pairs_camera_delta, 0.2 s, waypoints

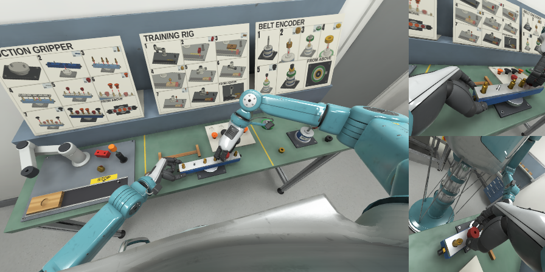R 86 70 602, 0 58 81, -71 57 -41, 29, tips 16 25 124, 21 69 125, 4 68 125. L -86 131 608, 76 20 62, 25 78 -57, 17, tips 15 -26 124, 14 -69 125, 6 -45 63. Base. Head -14 54. Camera 616, 0 -58 -81

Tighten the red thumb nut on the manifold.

R: position x=-1 y=+1 z=+0 rotation rx=+0.0 ry=-15.2 rz=-21.7 grip=+1 thumb thumb_x=+0 thumb_y=+1 thumb_z=+0 index index_x=-1 index_y=+0 index_z=+0 middle middle_x=+0 middle_y=+1 middle_z=+1 | L: position x=+0 y=+1 z=+0 rotation rx=-0.1 ry=+0.1 rz=+0.0 grip=-15 thumb thumb_x=+3 thumb_y=-35 thumb_z=-14 index index_x=+7 index_y=+36 index_z=-16 middle middle_x=+0 middle_y=+0 middle_z=+0
